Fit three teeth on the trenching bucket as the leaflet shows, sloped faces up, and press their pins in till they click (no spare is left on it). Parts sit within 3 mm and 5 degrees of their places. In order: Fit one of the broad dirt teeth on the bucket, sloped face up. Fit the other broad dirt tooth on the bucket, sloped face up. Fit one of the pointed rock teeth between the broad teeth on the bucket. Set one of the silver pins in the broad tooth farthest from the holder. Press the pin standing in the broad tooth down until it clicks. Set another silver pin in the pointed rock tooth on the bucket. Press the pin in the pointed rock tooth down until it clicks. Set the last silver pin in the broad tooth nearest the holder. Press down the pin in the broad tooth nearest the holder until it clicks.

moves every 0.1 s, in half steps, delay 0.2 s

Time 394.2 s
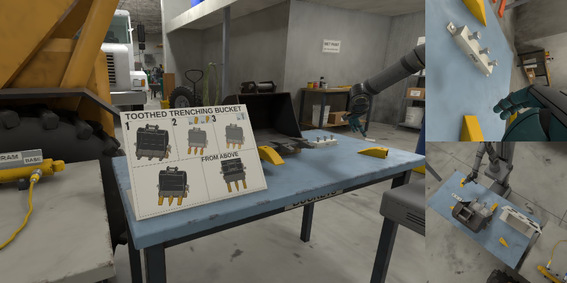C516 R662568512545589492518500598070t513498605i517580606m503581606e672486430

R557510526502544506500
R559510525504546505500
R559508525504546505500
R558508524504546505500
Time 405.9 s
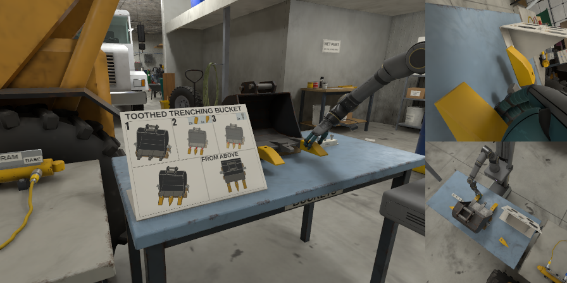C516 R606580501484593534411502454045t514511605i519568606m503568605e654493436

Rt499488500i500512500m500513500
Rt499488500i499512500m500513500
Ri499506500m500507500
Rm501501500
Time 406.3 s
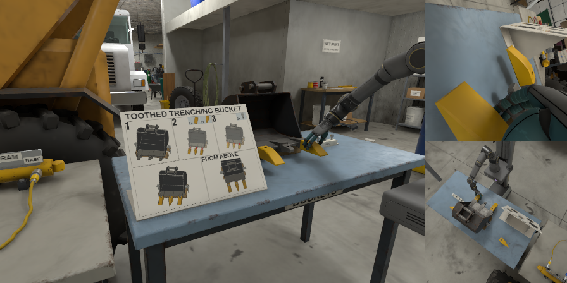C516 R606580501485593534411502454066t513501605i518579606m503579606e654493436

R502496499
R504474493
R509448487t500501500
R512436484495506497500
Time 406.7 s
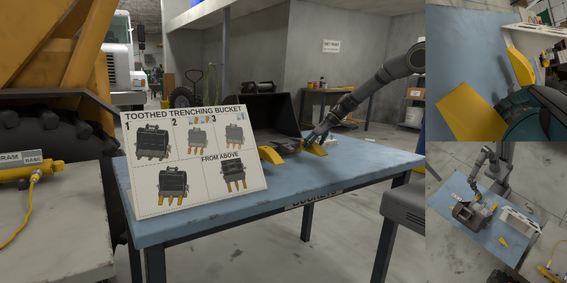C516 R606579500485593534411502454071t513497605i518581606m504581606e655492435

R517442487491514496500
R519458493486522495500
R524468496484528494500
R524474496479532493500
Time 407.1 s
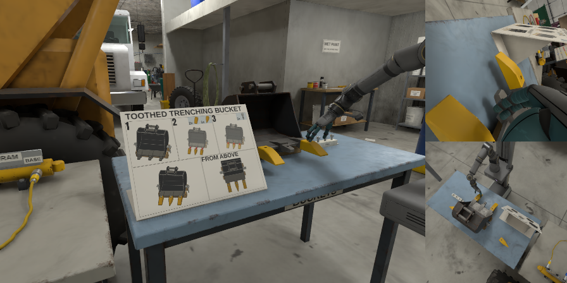C516 R609568498489594531408502461070t513498605i518581606m504581606e659488430

R526476497479534493500
R527476499478534496500
R524476498479534498500
R524476498479534498500
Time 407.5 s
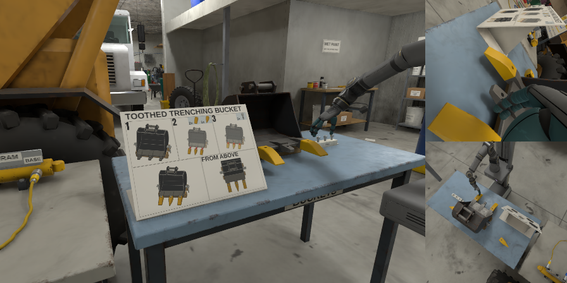C516 R614564497498598520402502480070t513498605i518581606m504581606e661486427

R524478498481532499500
R518484499487520499500
R511492501494510500500
hold
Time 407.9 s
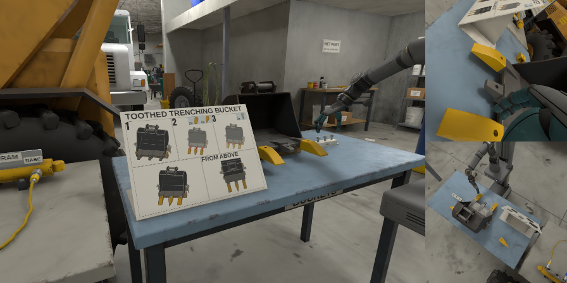C516 R618560496501600508400501500070t513498605i518581606m504581606e664485425

hold
hold
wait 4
R499500502 B503497500
B510489500
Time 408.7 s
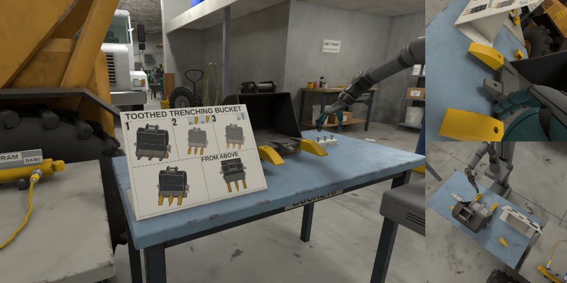C516 R619560496502600508400502500070t513498605i518581606m504581606e664485425

R501502504 B520479500
B530469501
B537462501
B540459500
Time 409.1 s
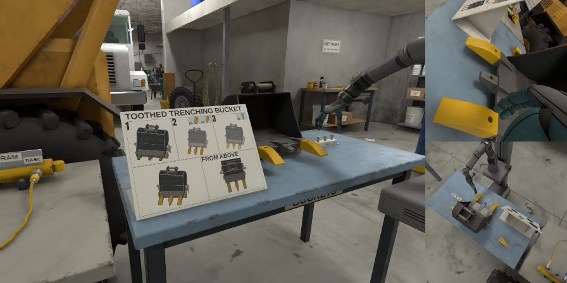C516 R622560506502600508400502500070t513498605i518581606m504581606e667485435

B539460500
B535464501
B528472501
B518482500
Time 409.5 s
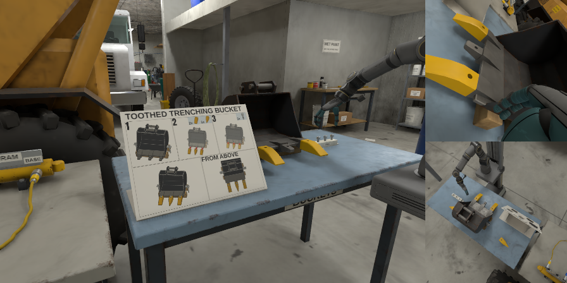C516 R630560529502600508400502500070t513498605i518581606m504581606e675485457

hold
hold
hold
hold
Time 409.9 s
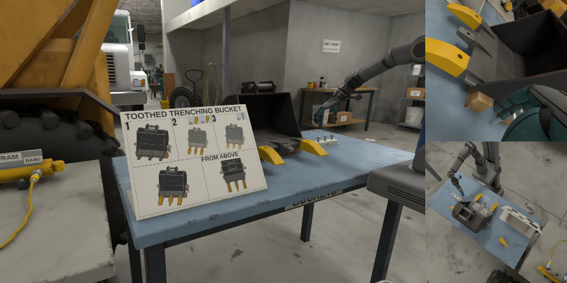C516 R632560534502600508400502500070t513498605i518581606m504581606e677485464

hold
hold
R500500506498502501500
R498506530492514500500
R495510557484526502500
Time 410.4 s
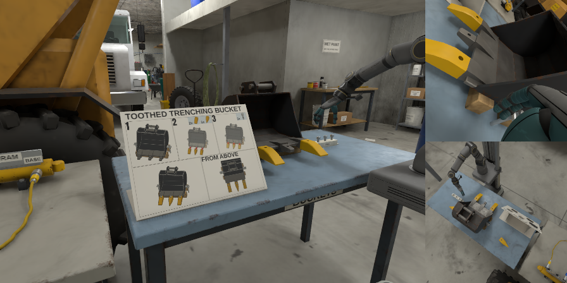C516 R631560534502600508400502500070t513498605i518581606m504581606e677485464

R491514575478536504500
R491516581476538504500
R491516581477538506500
R493516581477538508500
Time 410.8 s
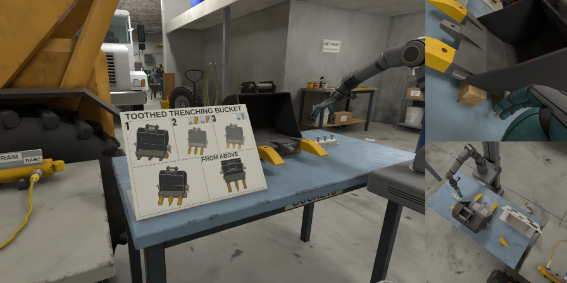C516 R630562544501600497401501516070t513498605i518581606m504581606e670491473

R493516581480538510500
R493516581480540512500
R493516581480540512500
R493516581481540514500
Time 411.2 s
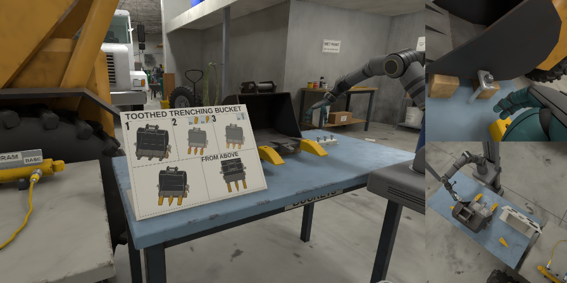C516 R628565560493598482409501542070t513498605i518581606m504581606e667500485

R493516581481540515500
R493516581482540517500
R492518579484538517500
R492520577486538516500
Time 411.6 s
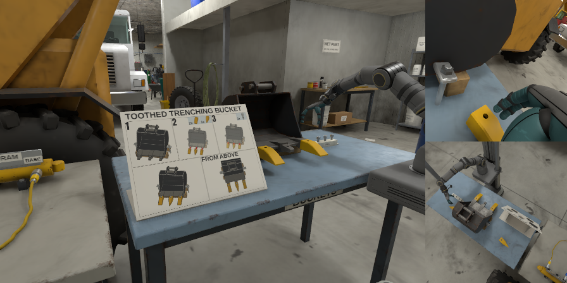C516 R626568572481595474420501560070t513498605i518581606m504581606e667512496

R492528562490532515500
R491532544491526513500
R492524525
hold
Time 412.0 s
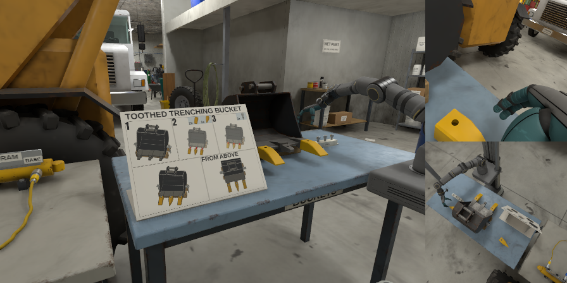C516 R624572585466590471435501576070t513498605i518581606m504581606e670525504

R499502502501502502500
hold
hold
R488524495t500501500i500499500m500498500
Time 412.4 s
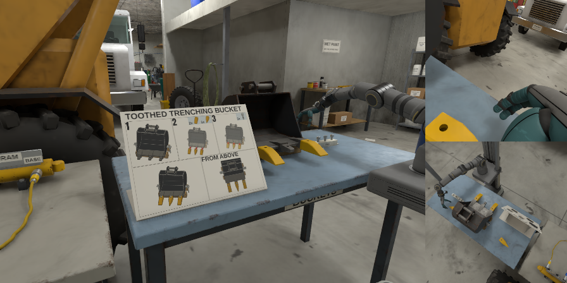C516 R623575587463588471439500579070t513498605i518581606m504581606e670527504

R478548487502502499500t500503500i500497500m500496500
R471562483m500496500
R470560481t499503500i500497500m500495500e473504493
R471556483t499503500i500497500m500495500e474514495
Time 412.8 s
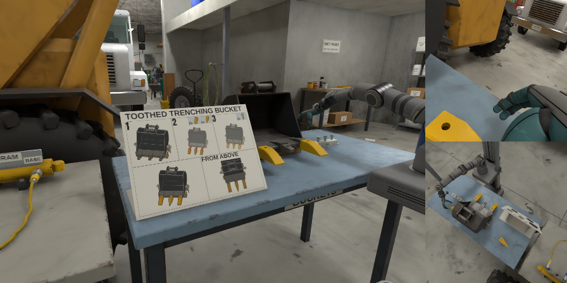C516 R621580586462588472439500579066t513500605i518579606m504578606e668526503

R473552485m500495500
R481534491t500503500i500497500m500495500
Ri500497500m500495500
Rt500502500m500495500
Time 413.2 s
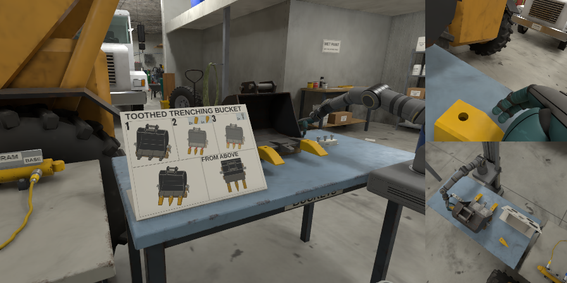C516 R615591582463588472439500580058t513503605i518576606m504572606e664529502

Rt500503500i500497500m500495500
Rm500495500
Ri500497500m500494500
Rt500503500i500497500m500494500
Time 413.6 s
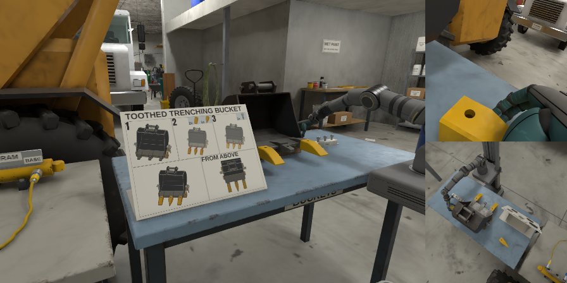C516 R615591582463588472439500580051t513506605i518573606m504567606e664529502

Ri500497500m500499500
Rt500503499i500497499
Rt500503499i500496499
Rt500504500i500495500
Rt500505500i500495500
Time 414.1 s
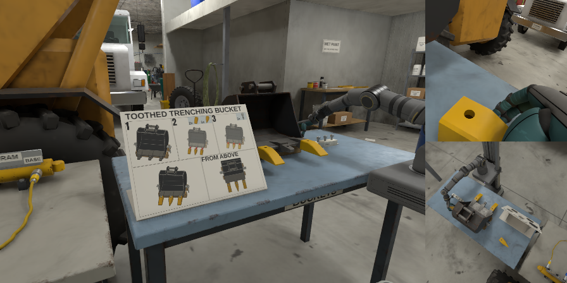C516 R615591582463588472439500580044t513509605i517568605m504564606e664529502

Rt500505500i500495500
Rt500507500m500496499
Rt501521496i500487498m500491497
Rt503534490i500479495m500487496
Rt504537487i499476493m500486495
Rt504538486i499475492m500484495
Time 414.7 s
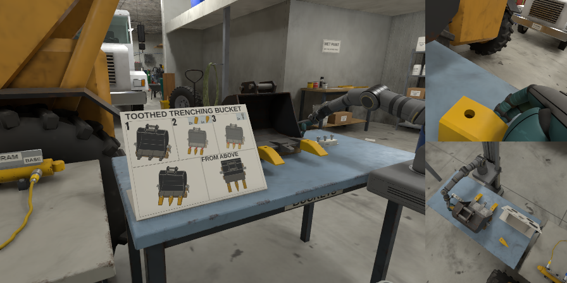C516 R615591582463588472439500580037t512514604i517564605m504563605e664529502

hold
R502494499
R501466498
R502434493499502498500
R506406478501508496500
R515396457500514492500
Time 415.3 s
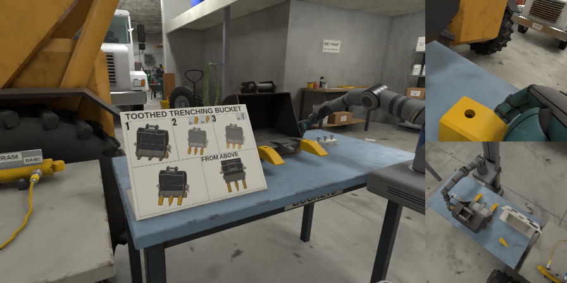C516 R615589582463588472439500580036t512514605i517563605m503563605e664526501

R522394436499522488500
R527394424498526484500
R527398418497528482500
R529398417497528482500
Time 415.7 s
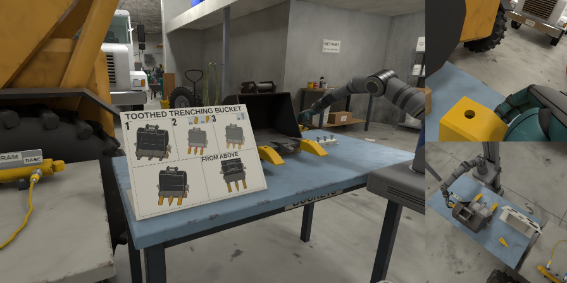C516 R617572574465591475448503585036t512514605i517564605m503563606e662506488

R529400417495530483500
R527398418493530483500e519440395
R523400417493530483500
R517404417493532483500
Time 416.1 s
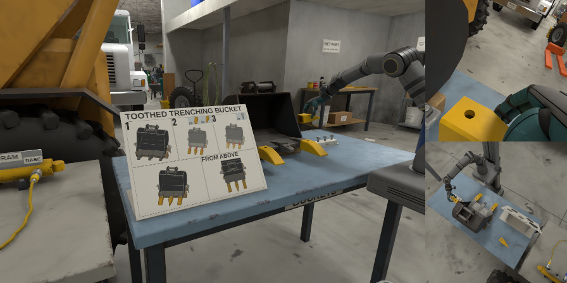C516 R623552557472594480467510594036t512514605i517564605m503563606e664491468

R499414413497534488500
R477426409500536494500
R453442403504536499500
R436450401509536502500
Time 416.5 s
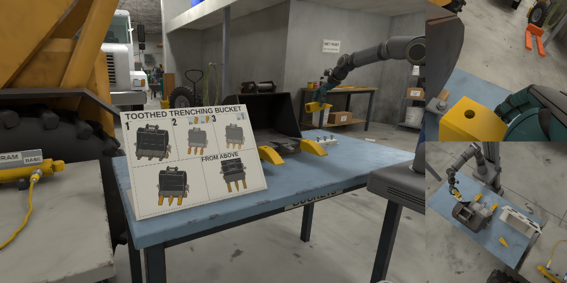C516 R624539543475595482486514598036t512514605i517564605m503563606e674484452

R426454402513538503500
R424454405516538504500
R426458404516540504500
R430470403513538503500
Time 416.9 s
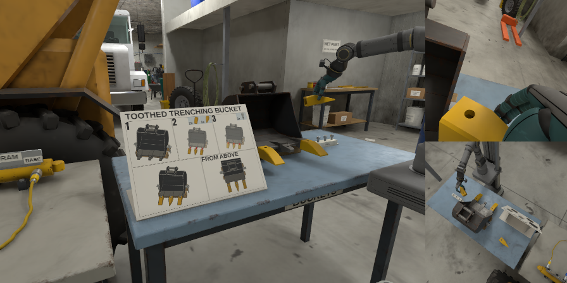C516 R612531526472596494509509599036t512514605i517564605m503563606e687482452

R444498409509540504500
R458526416508540506500
R473550422508542508500
R478562425508542508500
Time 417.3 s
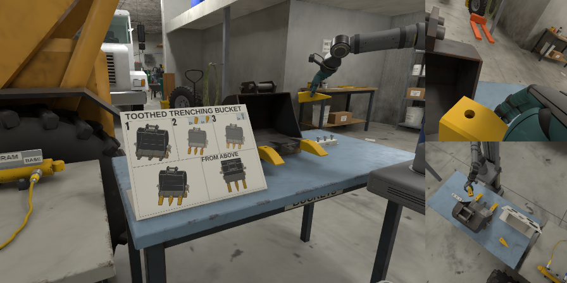C516 R600528509470595509533502594036t512514605i517563605m503562606e679482446

R480570427508544506500
R480574427508542506500
R481582429506542507500
R481590429506542507500
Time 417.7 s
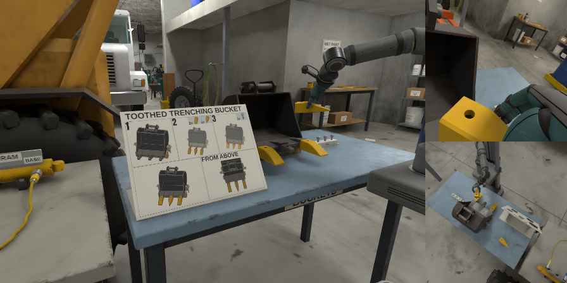C516 R596540496470593522557499582036t512514605i517563605m503563606e669485437

R481598429506542507500
R481602431506542507500
R482602434504540507500
R482598443504536505500
